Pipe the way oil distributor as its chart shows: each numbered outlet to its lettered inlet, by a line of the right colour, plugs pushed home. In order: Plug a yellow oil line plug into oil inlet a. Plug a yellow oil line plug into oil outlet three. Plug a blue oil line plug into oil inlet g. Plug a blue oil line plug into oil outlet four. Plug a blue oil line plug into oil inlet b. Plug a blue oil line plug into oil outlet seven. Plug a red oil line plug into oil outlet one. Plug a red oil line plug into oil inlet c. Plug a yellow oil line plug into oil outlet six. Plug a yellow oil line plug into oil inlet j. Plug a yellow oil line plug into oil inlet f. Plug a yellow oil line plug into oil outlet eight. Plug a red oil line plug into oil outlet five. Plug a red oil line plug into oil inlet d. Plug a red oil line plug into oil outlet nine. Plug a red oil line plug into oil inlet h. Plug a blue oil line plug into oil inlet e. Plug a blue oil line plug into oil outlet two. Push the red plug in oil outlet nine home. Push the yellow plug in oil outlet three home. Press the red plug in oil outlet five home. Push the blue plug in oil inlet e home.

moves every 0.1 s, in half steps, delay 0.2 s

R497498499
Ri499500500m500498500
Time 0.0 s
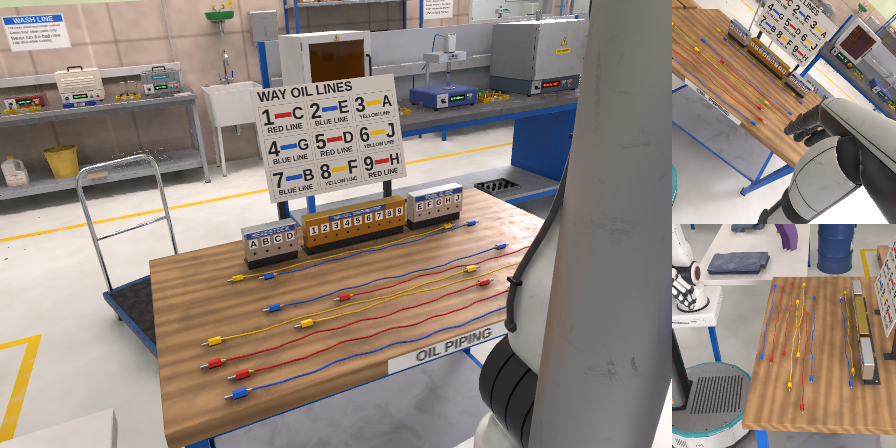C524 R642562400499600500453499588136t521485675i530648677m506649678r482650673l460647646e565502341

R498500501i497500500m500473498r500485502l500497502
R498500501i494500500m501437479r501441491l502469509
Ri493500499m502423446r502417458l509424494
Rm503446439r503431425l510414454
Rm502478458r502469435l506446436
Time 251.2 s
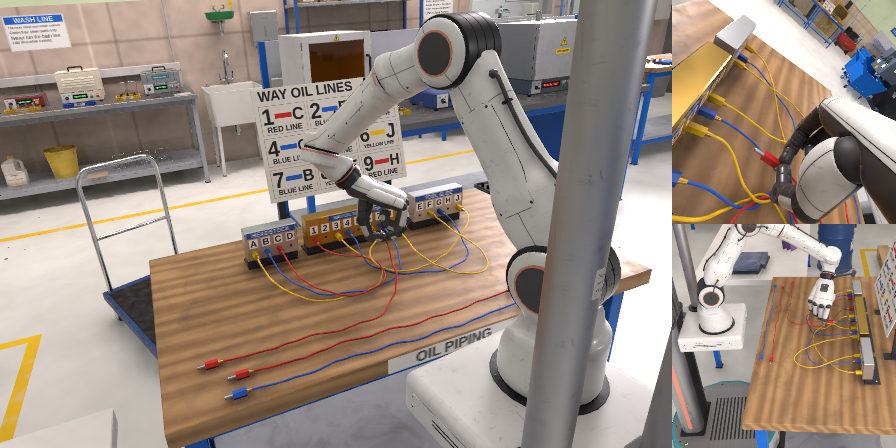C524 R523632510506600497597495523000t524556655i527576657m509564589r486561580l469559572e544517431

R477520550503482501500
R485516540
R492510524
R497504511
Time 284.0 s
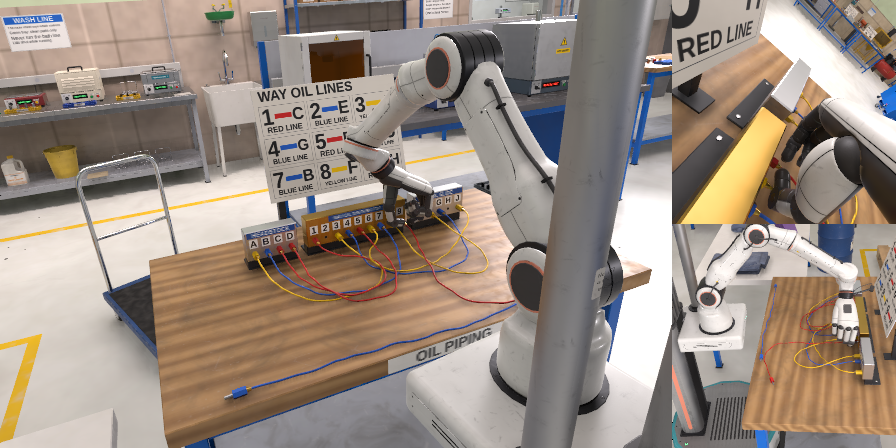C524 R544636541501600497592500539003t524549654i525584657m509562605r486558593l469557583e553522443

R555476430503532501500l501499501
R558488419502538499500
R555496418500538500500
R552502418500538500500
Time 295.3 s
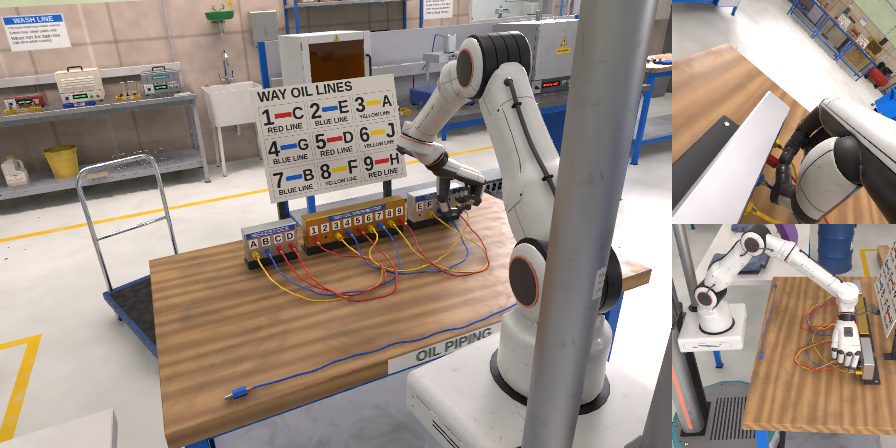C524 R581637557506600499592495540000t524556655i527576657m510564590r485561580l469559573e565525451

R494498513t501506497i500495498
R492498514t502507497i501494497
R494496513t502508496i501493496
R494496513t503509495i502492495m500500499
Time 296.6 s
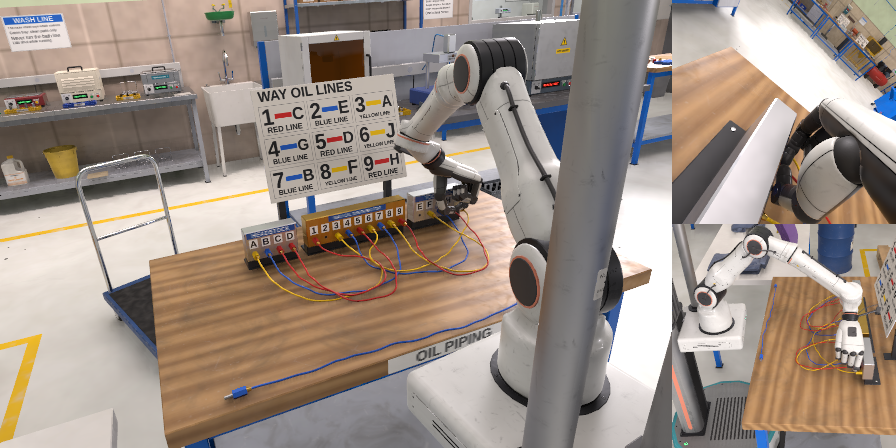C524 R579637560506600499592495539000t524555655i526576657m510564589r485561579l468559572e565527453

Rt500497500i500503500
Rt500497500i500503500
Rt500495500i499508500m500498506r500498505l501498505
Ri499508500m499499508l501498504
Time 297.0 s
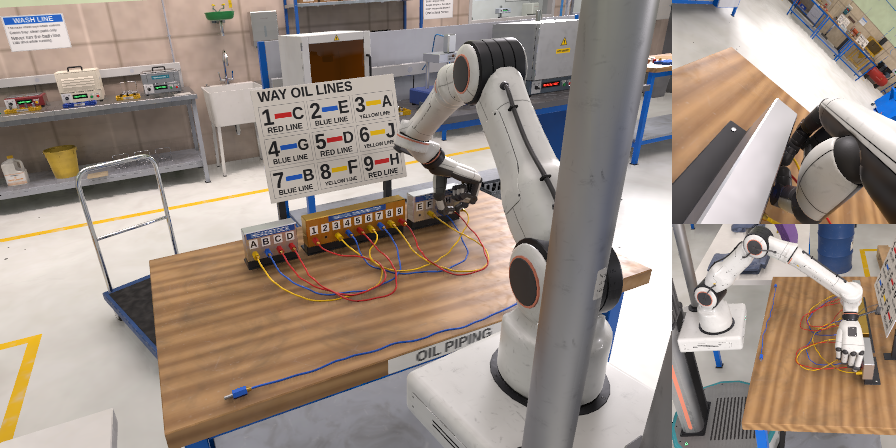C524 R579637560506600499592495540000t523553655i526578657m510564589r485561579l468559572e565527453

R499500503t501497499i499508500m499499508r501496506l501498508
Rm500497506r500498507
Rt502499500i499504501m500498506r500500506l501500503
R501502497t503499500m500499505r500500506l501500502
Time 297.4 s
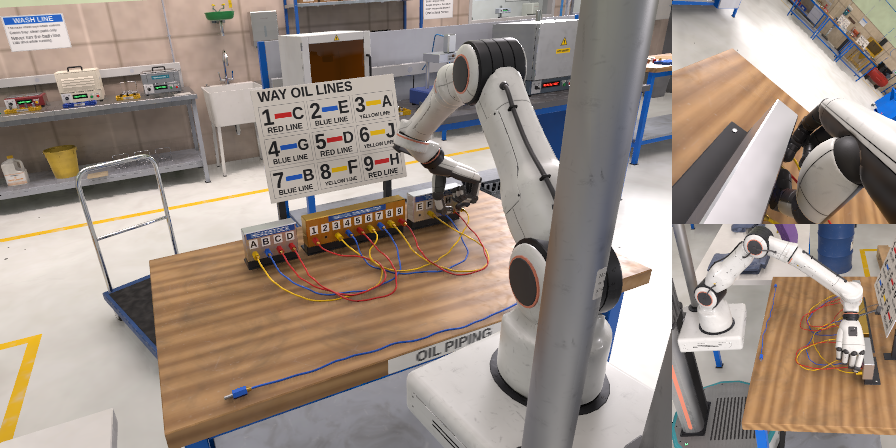C524 R579637561506600499592495540002t523550654i525585655m509561598r486557587l469556580e564527453

R504500491r500500503l501500502
R505496482i499502502m500501503r500500503l500500502
R503484467500504500500l500500502
R499464449500512500500t499500501i500497500m500501502r500500501
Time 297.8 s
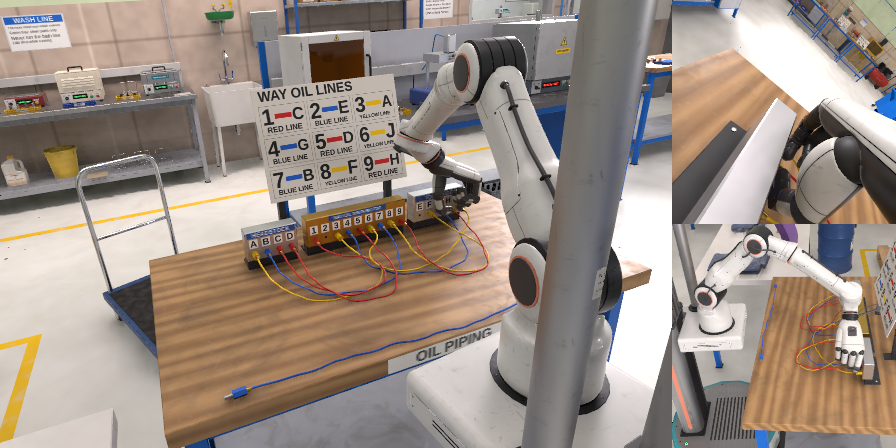C524 R579637559506600499591495540004t525549654i525588657m509560603r486557593l470556582e565526452

R498462430501522502500i501496499l501499502
R503474418501530502500t499501500m500501501
R507486410499536503500
R510494411498538501500i500499500
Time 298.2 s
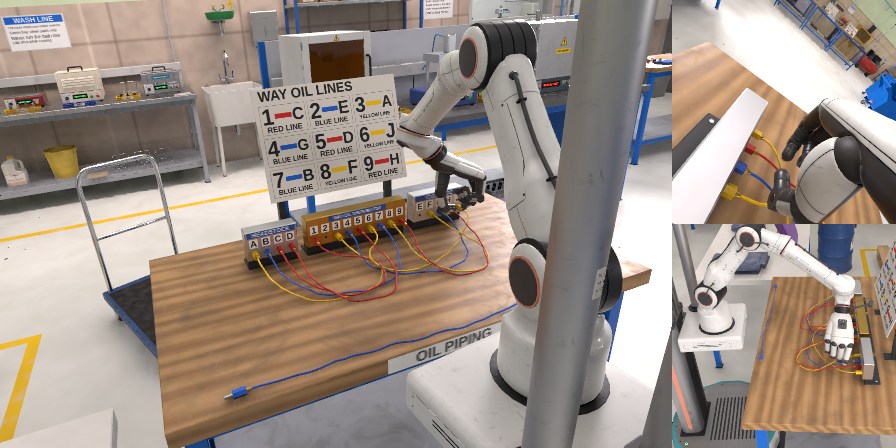C524 R580630545505600500597495526003t525549655i525585657m509561605r486557594l470555584e565519443

R512500410498540501500
R513502409498540501500
R514502410498538501500
R513502409498538501500
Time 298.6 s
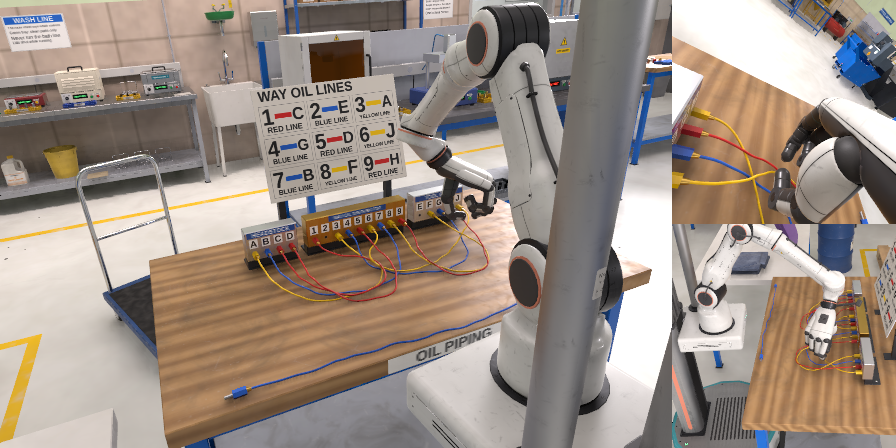C524 R582630526503600500600497497002t524550654i526584657m509562605r486557594l470555585e566514436

R513502409500540500500
R514504410500540500500
R513504412498538501500
R514504413498538501500
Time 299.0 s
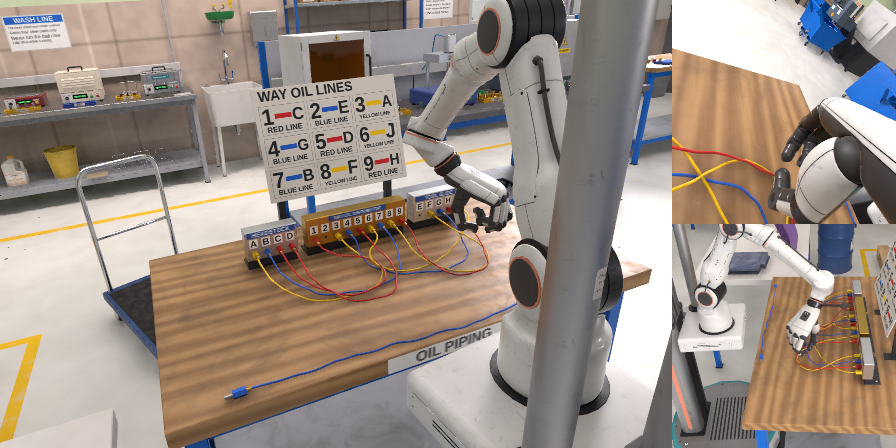C524 R584631506503600501595498468002t524550654i526584657m509562605r486557594l470555585e568510428

R514504410500540500500
R513504412500538500500
R511504413500538500500
R511508413500540500500
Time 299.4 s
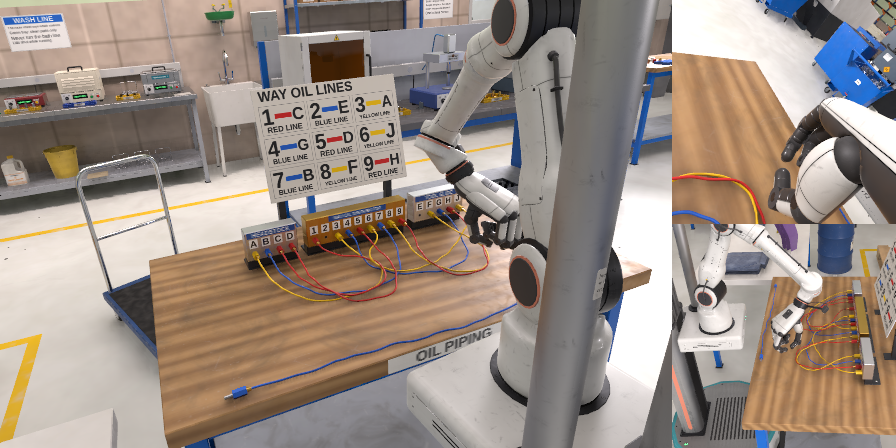C524 R587632487503600503582499442002t524550654i526584657m509562605r486557594l470555585e571506420

R508514412500538500500
R505518414500538500500
R501524423500536500500
R496532437498532501500
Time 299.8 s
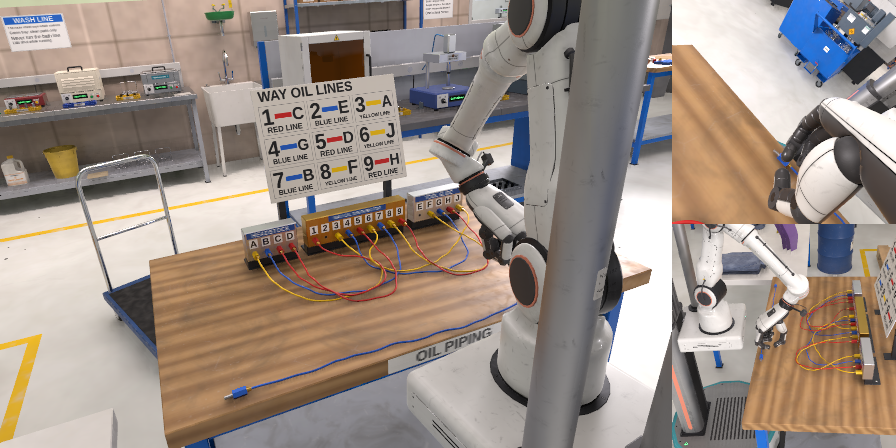C524 R589635468504600504561501421002t524550654i526584657m509562605r486557594l470555585e574504412

R492532453497522499500
R492524472497510499500
R495516484498504501500
hold
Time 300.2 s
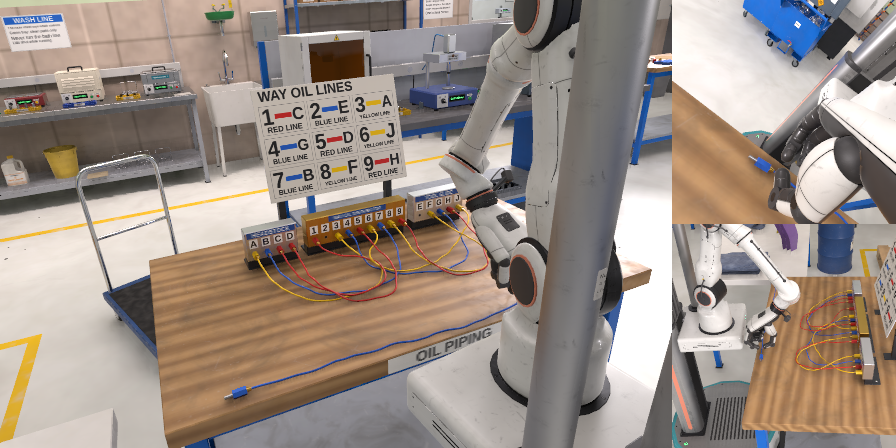C524 R587641458505600503547500412002t524550654i526584657m509562605r486557594l470555585e574504412

hold
hold
hold
R500500500
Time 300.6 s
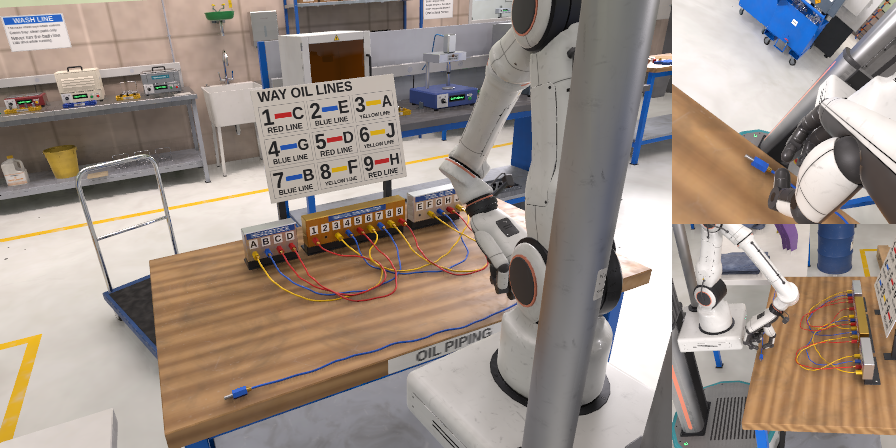C524 R587642457505600503547500412002t524550654i526584657m509562605r486557594l470555585e574504412

R499500503
hold
R500500500
hold
hold
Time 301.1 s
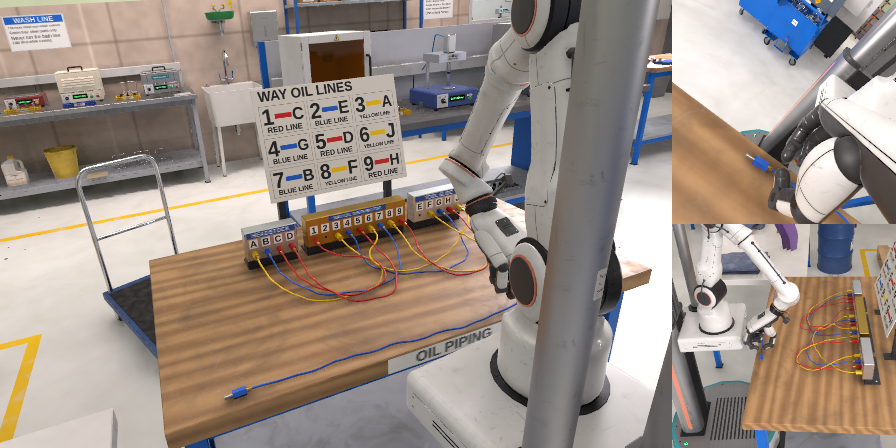C524 R587642458505600503547500412002t524550654i526584657m509562605r486557594l470555585e574504413

R504506502
R507516503
R509524504
R509528504
R506524501
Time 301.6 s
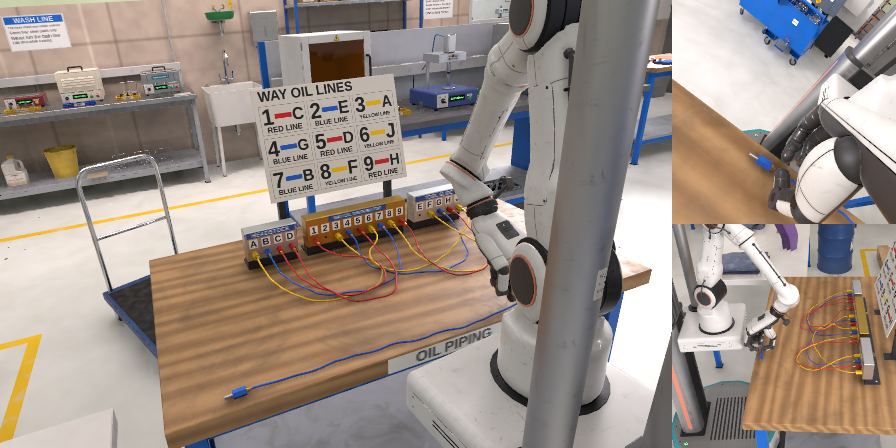C524 R588646458505600502547500412002t524550654i526584657m509562605r486557594l470555585e574505416

R502518499
R499508498
R500504500
hold
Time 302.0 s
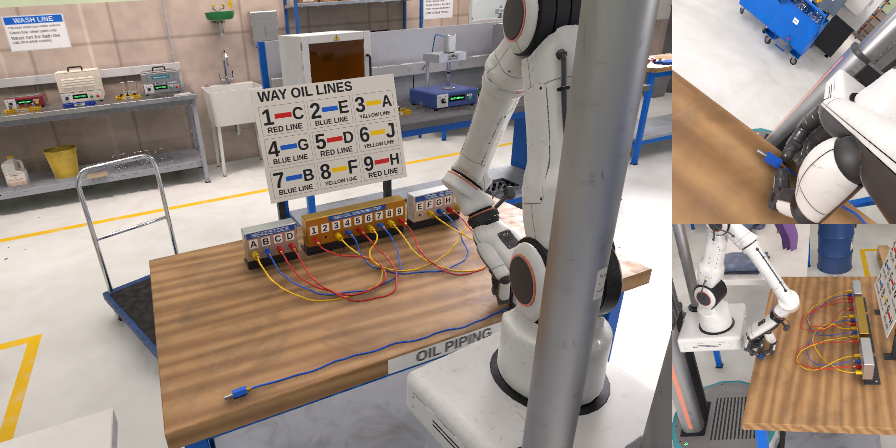C524 R589650458505600502547500412002t524550654i526584656m509562605r486557594l470555585e573506420

hold
R500498500t500502500i500498501
R500494500t500504500i500496501
R500494500i500495500
Rt500504500i500495500
Rt500503500i501495500
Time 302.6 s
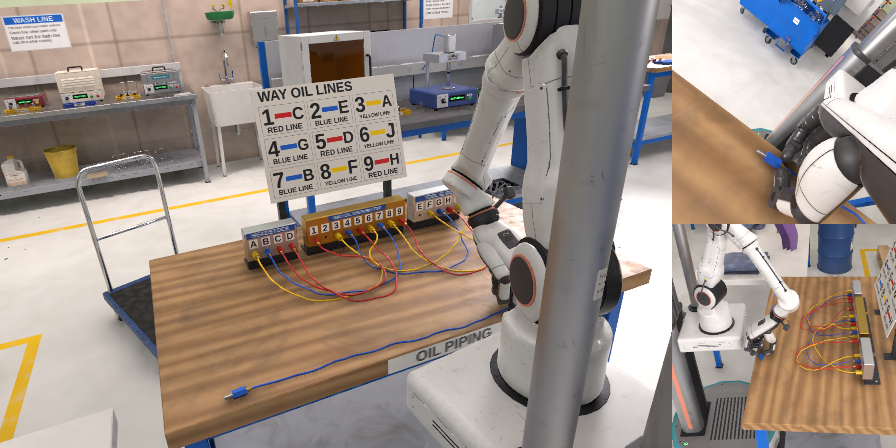C524 R589649458505600503547500412000t524552654i526581657m509562605r486557594l470555585e573506419

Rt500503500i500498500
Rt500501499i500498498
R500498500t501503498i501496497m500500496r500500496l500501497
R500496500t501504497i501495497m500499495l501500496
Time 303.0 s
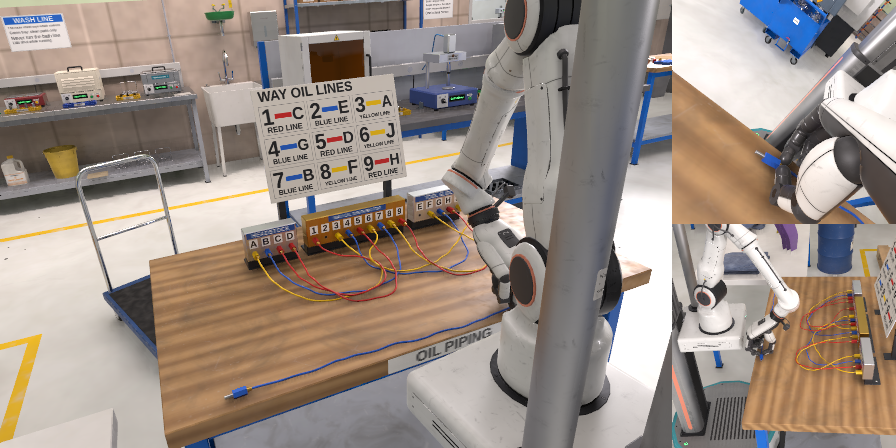C524 R589649458505600503547500412000t524555655i526578657m509562605r486557594l470555585e573506419

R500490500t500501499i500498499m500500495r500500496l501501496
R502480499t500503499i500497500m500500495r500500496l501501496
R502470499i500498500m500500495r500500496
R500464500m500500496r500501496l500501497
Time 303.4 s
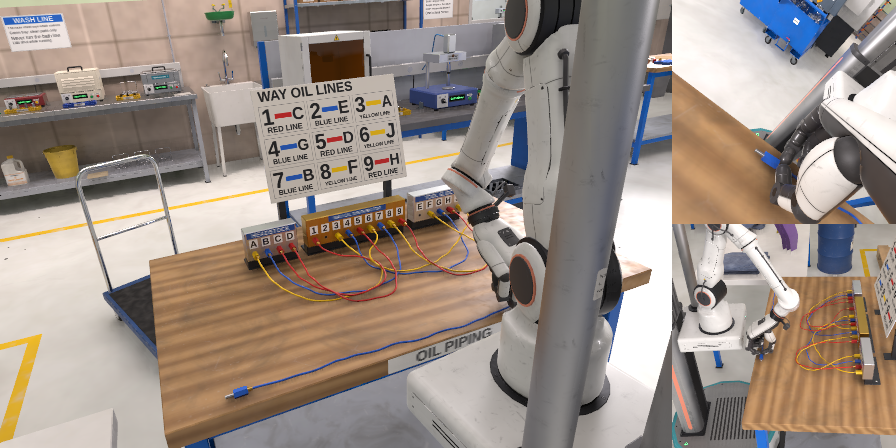C524 R589647459505600503547500412000t525555654i526576655m509561600r486557589l470556580e574505417

R500464500t501504498i501497498m500500496r500501496l500501497
R500478500t501505498i501495498m500500496r500501496l500501497
Ri501494497m500501496r499501496l500501497
Ri500495498m500501497l500501497
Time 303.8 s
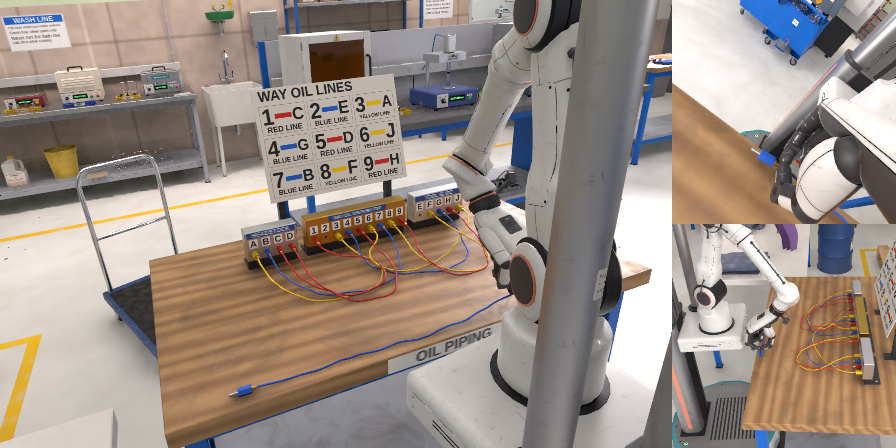C524 R589640459504600503547501412000t525557654i527575656m510562594r486558584l470558576e574503411

Rt500503499i500497499m500502498r499502498l500501498
R500498500500498500500
R496496509500494500500r500502499
R492492521498488501500
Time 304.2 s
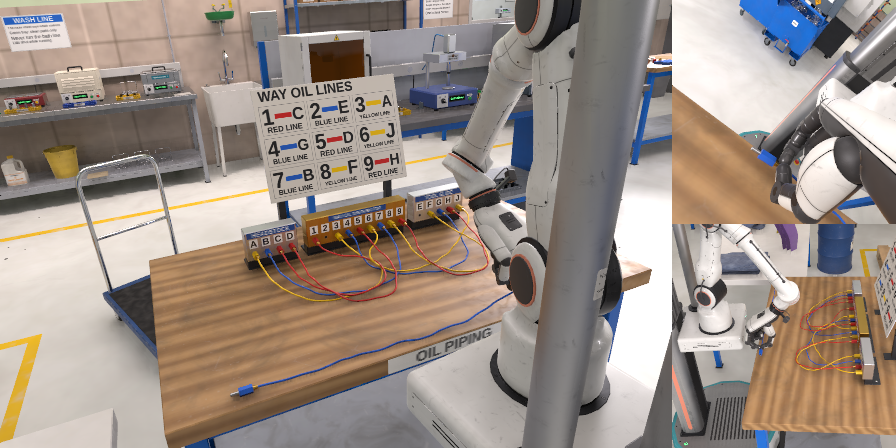C524 R589640459505600503547500412000t525557654i527575656m510563590r486559581l469559573e574503411

R488488538498480501500
R484484553498470501500t500504498
R480482562497464499500i501496498
R479482565497464499500
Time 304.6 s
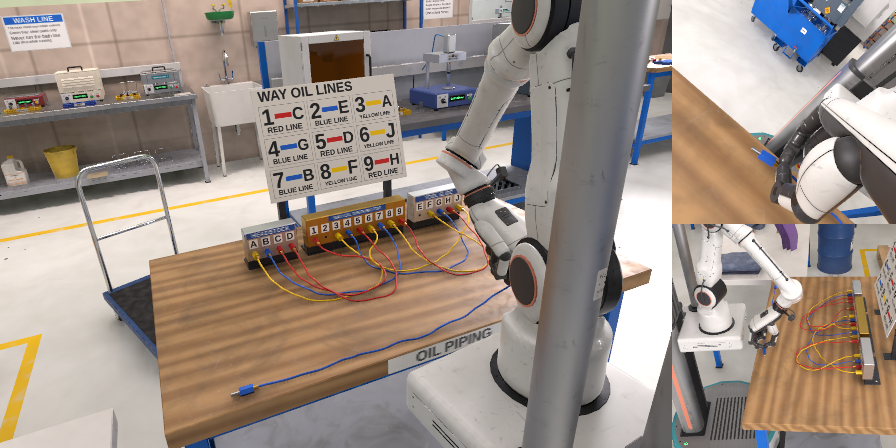C524 R587638465503600502558500418000t525557654i526575657m510564590r486560580l469559573e573504414

R478482566498462501500t501506497i501495497m500500499
R479482565498462501500i501494497r500501499
R479484565500464500500t501507497i501493496
R478486566500462500500t501508496i502492496
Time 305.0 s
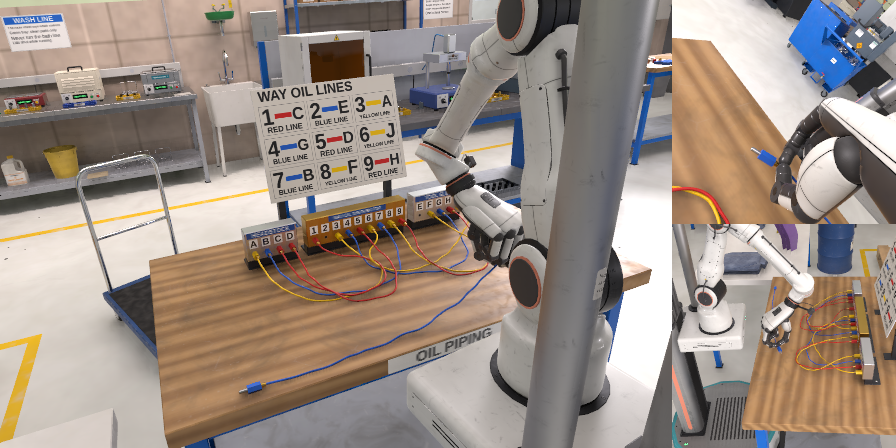C524 R582634480503600500579498438000t525557654i527575657m510564589r486560580l469559573e570506419

R478486566500462500500t501509496
R479488568500462500500
R479490568500462500500
R479494568500462500500i501491495
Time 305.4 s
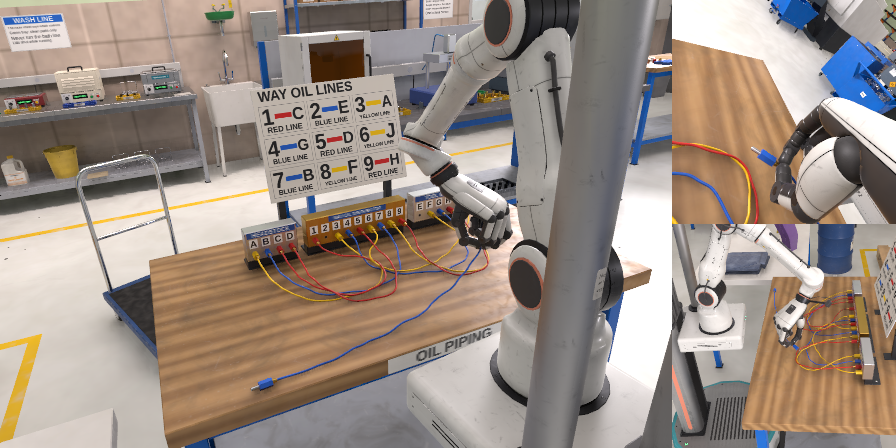C524 R577631494503600499593497463000t525557655i527574657m510564589r486561580l469559573e567508423

R479496568500462500500
R479500568500462500500
R479502568500462500500
R478506566500462500500
